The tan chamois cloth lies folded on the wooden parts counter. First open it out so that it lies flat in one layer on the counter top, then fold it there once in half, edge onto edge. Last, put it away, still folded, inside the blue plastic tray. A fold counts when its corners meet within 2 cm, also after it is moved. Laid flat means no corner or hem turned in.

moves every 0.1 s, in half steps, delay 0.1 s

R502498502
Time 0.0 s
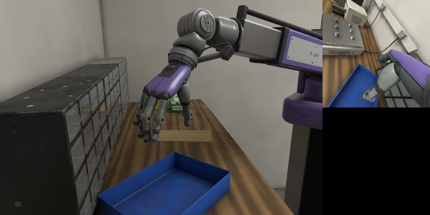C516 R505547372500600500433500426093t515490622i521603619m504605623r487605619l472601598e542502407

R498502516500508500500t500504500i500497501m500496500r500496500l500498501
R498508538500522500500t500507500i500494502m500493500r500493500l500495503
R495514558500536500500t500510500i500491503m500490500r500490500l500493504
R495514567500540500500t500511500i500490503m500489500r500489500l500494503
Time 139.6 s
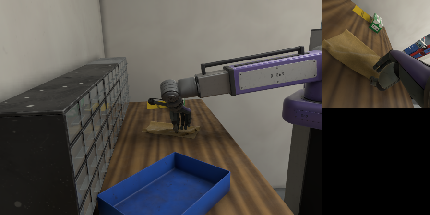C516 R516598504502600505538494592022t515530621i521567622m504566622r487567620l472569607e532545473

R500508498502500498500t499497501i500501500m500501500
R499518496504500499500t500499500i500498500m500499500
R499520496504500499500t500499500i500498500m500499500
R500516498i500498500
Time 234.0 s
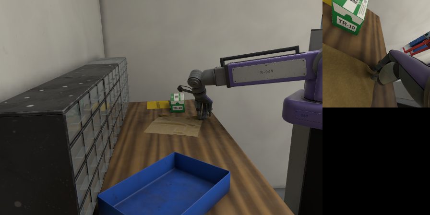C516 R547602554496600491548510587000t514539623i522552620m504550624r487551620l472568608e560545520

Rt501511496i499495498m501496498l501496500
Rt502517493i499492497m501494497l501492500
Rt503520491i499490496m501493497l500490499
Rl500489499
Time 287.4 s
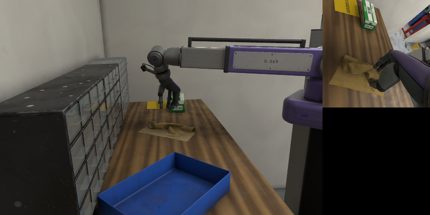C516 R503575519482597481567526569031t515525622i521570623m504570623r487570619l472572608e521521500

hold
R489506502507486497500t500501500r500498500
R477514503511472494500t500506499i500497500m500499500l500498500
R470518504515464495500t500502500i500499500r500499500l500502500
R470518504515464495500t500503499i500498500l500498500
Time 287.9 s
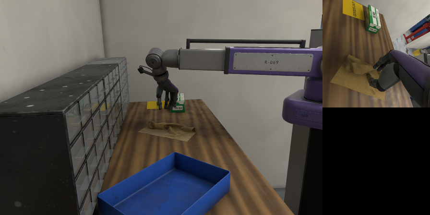C516 R501577519485597483561522576029t515526622i521570623m504570623r487569619l472572608e519523499

R473518502515464495500t500499500m500498500
R471520502515464495500l500498500
R473520502515464495500
R473520502515464495500
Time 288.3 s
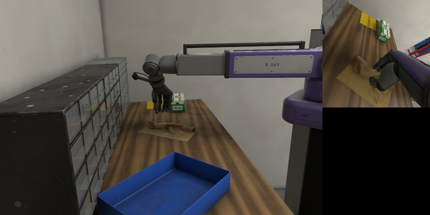C516 R495581520492599490542512590026t515528622i521568623m504568623r487569619l472570608e516528494

R475520503515464495500
R474520505515464495500
R475522503513464495500
R475522501513466495500
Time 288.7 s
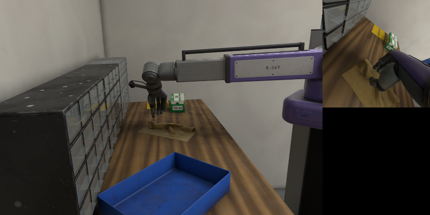C516 R490586522498600500516500599026t515527622i521568623m504568623r487569619l472570608e515533490

R479528502513468497500
R483534502511474498500
R491538502506484499500
R498536500
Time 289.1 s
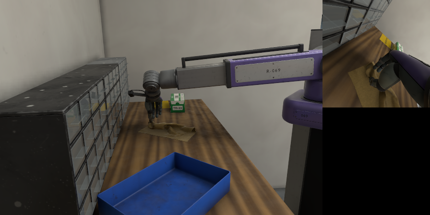C516 R486591522500600508496492600026t515527622i521568623m504568623r487569619l472570608e515540488

R500524500
hold
hold
hold
R500506500497506497500t500502500i500498500m500498500r500497500l500498500
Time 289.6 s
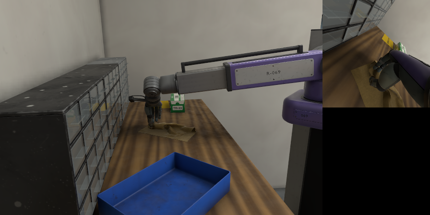C516 R485596522500600508495492600026t515527622i521568623m504568623r487569619l472570608e515545488

R500516502495512493500t500504499i500497500m500499500
R497522503493514492500t500501500i500499500r500499500l501500500
R497522503495512495500t500502500i500498500r500498500l500498500
R499518504t501506498i500496499m500498499r500495500l500494500
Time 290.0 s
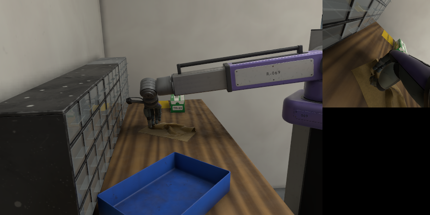C516 R485599523504600505501495600022t515529621i521566623m504567623r487567619l473569608e512546489

R500514502498502498500t500500501i500499500m500500501r500498500l500498500
Rt500499501i500501500m500499501r500501500l500501500
hold
R502498498
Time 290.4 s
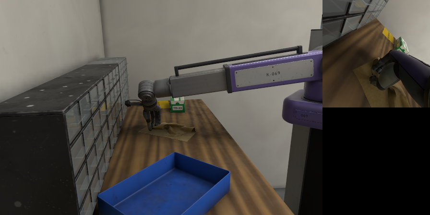C516 R485602523505600504503496600019t515531622i521564623m504566623r487564619l472567608e510549490

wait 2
R500498500498500502500t500504500i500497500m500495500r500497500l500497500
R500496500496500501500t500506500i500495500m500494500r500495500l500495500
R502496502494500501500i500495499m500494499l500495500
R502498502494500499500t500505499i500495499m500493499r500495500l500493500
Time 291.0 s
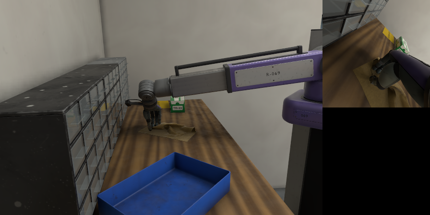C516 R485601523505600502503497600015t515532622i521563623m504562623r487564619l472566608e510548490

R501500504494500501500t500504500m500494500r500495500l500493500
R502500502494500501500t500504500i500499500m500495500r500495500l500493499
R501498504492500500500t500504500m500495500r500495500l501494499
R501498504492500500500t500504500m500494500r500495500l501496499
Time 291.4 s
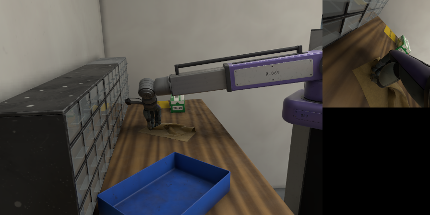C516 R485601524505600498503502600004t515538622i521559622m504555623r487558619l472558608e510547493

Rt500505500i500497499r500495500l500499500
Rt500505500i500496499m500495500r500495500
Rt500505499r500495500
Rt499506499i500502501r500496500l500497499
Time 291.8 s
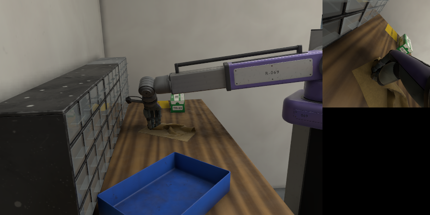C516 R485601524505600495503505600000t516541623i521557621m504550624r487552619l472555607e510546495

Ri500502501l500495499
Ri500498500
Ri500496499
Rt499504499i500496499
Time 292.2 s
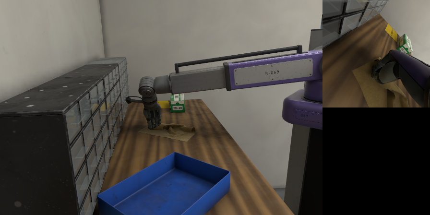C516 R485601524505600495503505600000t516544623i521557622m503550624r487548619l472551606e510546495

Ri500495499
hold
Ri500495499
Ri500495499
R502492498500504502500
R502478498499512504500t500507497i499497499m501496498
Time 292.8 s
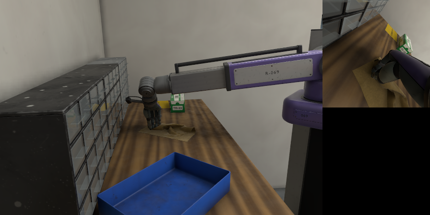C516 R485601524505600495503505600000t515543623i522553621m504550624r487548619l472550606e510546495

R502466500501518504500t501513494i499495498m501495497
R499458504501522504500t502518491i499492497m501493496
R496458507501520506500
R496460509501516504500
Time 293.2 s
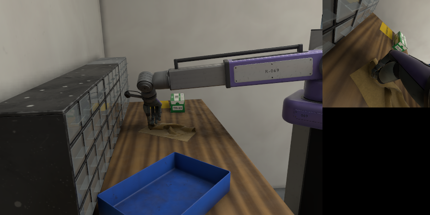C516 R485596524502600495513505599000t516545622i522554621m504548623r487548619l472550606e509542495

R497470505502510502500
Rt500501499i499496499m500502499r500504500l501504501
R500494500
Rt500503498
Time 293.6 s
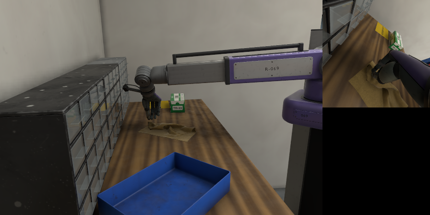C516 R484590526499600495521505598000t515545622i522554621m504549623r487549619l472552607e507537496

Rt501509496i499494498m500499499l500501500
Rt500506498i499496499m500499500
Rt500504499m501500500
Rt500503499i500497499m501500500
Ri500498499
Rt500503498
Ri500498499m499500500
hold
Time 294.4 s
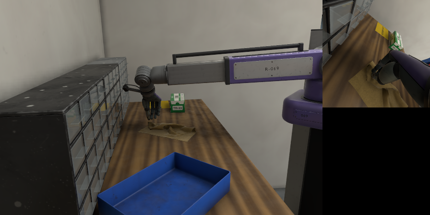C516 R484590526499600495521505598000t515544622i521554621m505550622r487552619l473553607e507537496

Rt500504498
R504504499t500502499i500499499m500501500r500501500
R509514496504502499500t500495500i500505501m500507501r500507501l499507501
R514524493506504499500t499486500i501511502m500512501r500511500l499513501
R514528491509504498500t500483500i500511501m500512500r500512500
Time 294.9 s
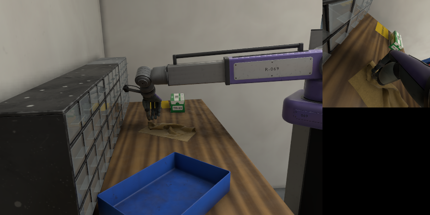C516 R484591526499600495521505598000t515544622i522554621m504551622r487552619l473554607e507538495

R514528493508504500500t500487500i500511501m500510499l500509500
R514526493506502499500m500507500r500507500l501506500
R511520496i499503501
R507510497t500500501
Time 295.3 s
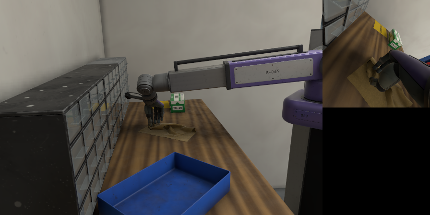C516 R487597524500600501523499597024t515527622i522567623m504565623r487565620l472568608e509544492

Rm500501500
hold
hold
R500504500500502500500
R500510500
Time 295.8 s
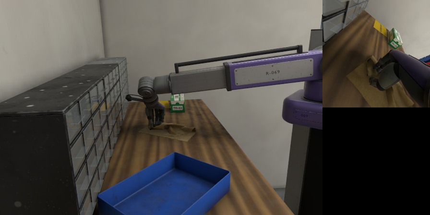C516 R488599524500600501523499597026t515527623i521568623m504568623r487568620l472570608e510546492

R500514500
R502512500
R502508500
hold
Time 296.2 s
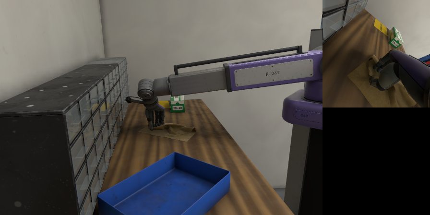C516 R488601524500600501524499597026t515527623i521568623m504568623r487568620l472570608e509548492

hold
hold
R500498498500500498500t500505500i500494500m500496500r500495500l500496500
Rt500507499i500493499m500495500r500494500l500495500
R502498500i500493499m500495500r500494500l500495500
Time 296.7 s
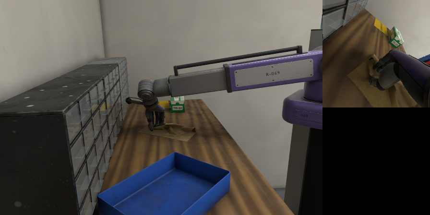C516 R488602524501600502524498597021t515529623i521565623m504566623r487566620l472568608e509548492

Rt500506500i500495499m500495500r500494500l500495500
R502498502t500504500m500495500r500494500l500495500
R502498502502500500500m500495500r500494500l500495500
Rt500504500m500494500r500494500l500495500
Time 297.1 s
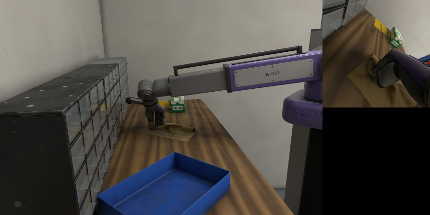C516 R488602524501600502524498597009t515535622i521559622m504560623r487559620l472563608e509548492

R502498502t500504500m500494500r500494500l500495500
R502498502t500505500m500494500r500494500l500495499
Rt500505500i500505501m500494500r500494499l500495499
R502498500t500505500m500494500
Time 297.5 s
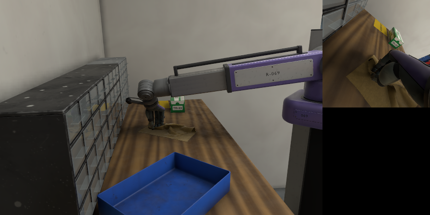C516 R488602525501600502524497597001t515540622i521559622m504553623r487551620l472556607e509549492

R502498500t500505500l500499500
Rt500506499
Rt500505498i500499500m501496498r500501500l501499500
Rt501510495i500495499m501494497l501498499
Rt501515493i500492498m501492496
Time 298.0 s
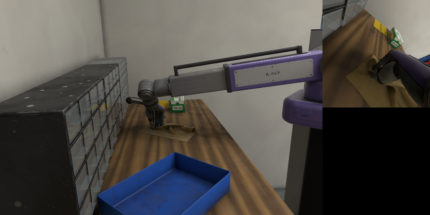C516 R488602525501600502524497597000t515542623i521564623m503551625r487548619l472554607e509548492

Rt501517492i500492498
Rm501492496
hold
hold
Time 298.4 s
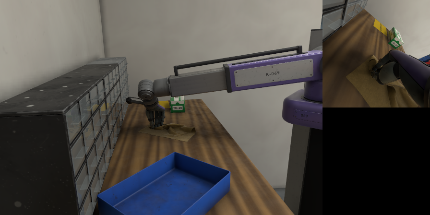C516 R488602525501600502524497597000t517545622i521560622m503550624r487549619l473552606e509548492

R500484500
R500470500500502500500
R498456502497508503500
R493452505493514505500
R486450507490520508500
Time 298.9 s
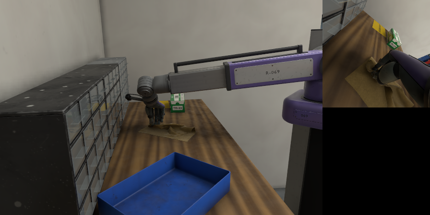C516 R488597525500600502526498597000t517546622i521560622m503550624r487549619l473552606e509544493

R481450510488524508500
R479456510488524508500
R482464508488520508500
R489480506
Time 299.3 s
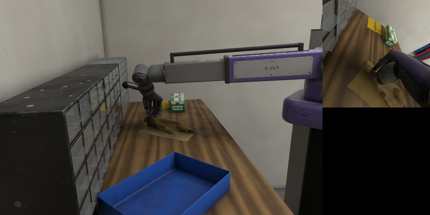C516 R484588527495600495540507592000t517546621i521560622m503550624r487549619l473552606e504535498

R497490503
hold
hold
hold
hold
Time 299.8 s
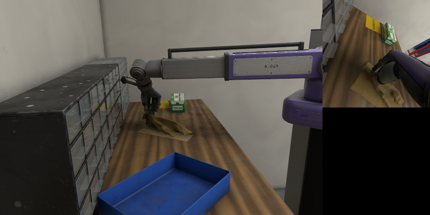C516 R483585528493599492544510589000t517546621i521560622m503550624r487549619l473552606e502532500

R503488503499502504500
R507476508497502505500
R510464512494502509500
R511460515492502508500
R511458515492502510500
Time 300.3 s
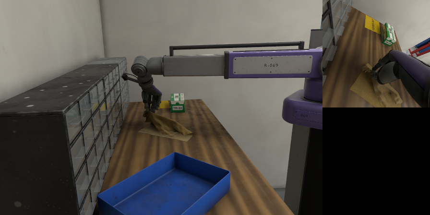C516 R483582529489599490544513589000t517546621i521560622m503550624r487549619l473552606e504528502

R511460517494502509500
R510462512496502507500
R508468510
R505480505500500502500
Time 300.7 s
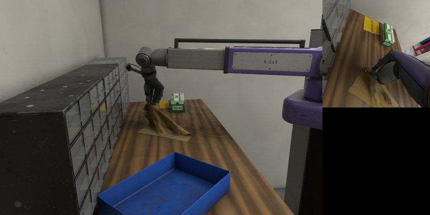C516 R485575531484598486544520587000t517546621i521560622m503550624r487549619l473552606e508521506

hold
hold
hold
R512502511502500498500
R523506524503500497500
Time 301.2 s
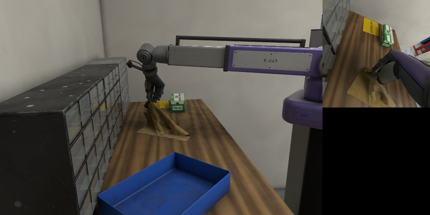C516 R485572532483597486544521587000t517546621i521560622m503550624r487549619l473552606e509519507

R533510534505500495500
R535512535507500495500
R537516535507500495500
R537520535507500495500
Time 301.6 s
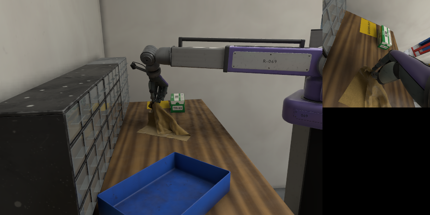C516 R491574538485598489545517588000t517546621i521560622m503550624r487549619l473552606e513521510

R536528533507500495500
R530532529505500495500
R525528524
R520522519502500498500
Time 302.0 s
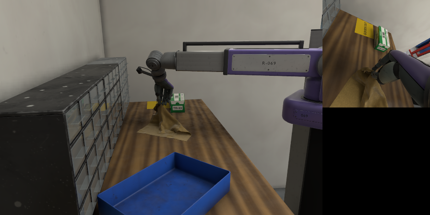C516 R497579545488599493545512588000t517546621i521560622m503550624r487549619l473552606e518527514

R512514509
R505506503
hold
hold
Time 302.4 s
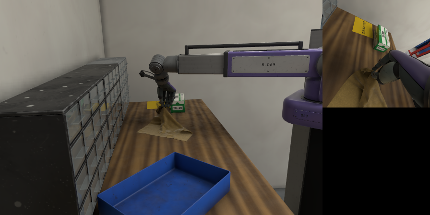C516 R500583547489599494545511589000t517546621i521560622m503550624r487549619l473552606e520530516

hold
R497514495497502503500
R492528492494504507500
R483536484492506510500
R477530476492506510500
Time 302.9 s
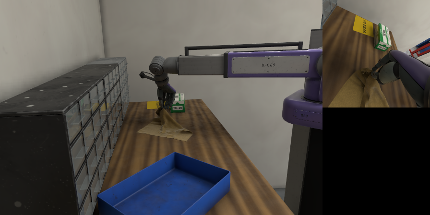C516 R499584547488599493546512588000t517546621i521560622m503550624r487549619l473552606e520532516

R474524468490506510500
R473518463490506510500
R475520464491506512500
R476526468491506512500
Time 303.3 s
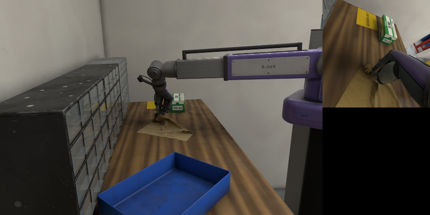C516 R495590542481597487548520585000t517546621i521560622m503550624r487549619l473552606e518535514

R483528476
R488526481
R494516489
hold
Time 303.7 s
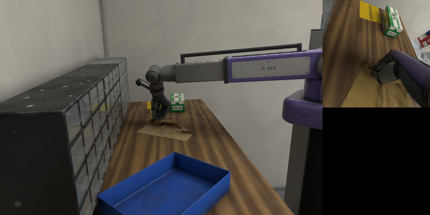C516 R490596536474595484549527583000t517546621i521560622m503550624r487549619l473552606e516539512

hold
hold
R502506500
R502512502
R502516502
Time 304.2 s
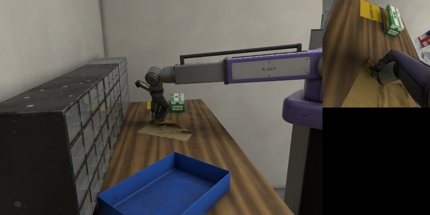C516 R490597536474595484549527583000t517546621i521560622m503550624r487549619l473552606e516540511

R502514502
R502510500
hold
hold
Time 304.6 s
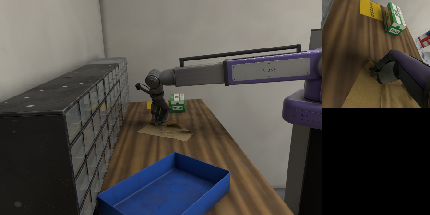C516 R490600536474595484549527583000t517546621i521560622m503550624r487549619l473552606e516543512

hold
Rt500511495i499495499m501494497r500502501l499501501
R500496498t499499498i499500500m501505499r500508501l498508502
R500494498t498486500i500506501m501512500r500516501l500511502
R500492498t498481501i500507501m501515500r500516500l501516501
R502492500t498482501m500512499l501513500
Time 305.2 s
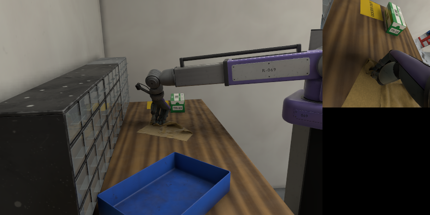C516 R490600536474595484549527583000t517544620i521562623m504555624r487557620l471558608e516542512

R502490500t500491501m500508499r500506499
R502486500t500497500l500504500
R502482500
R500474498l500501500
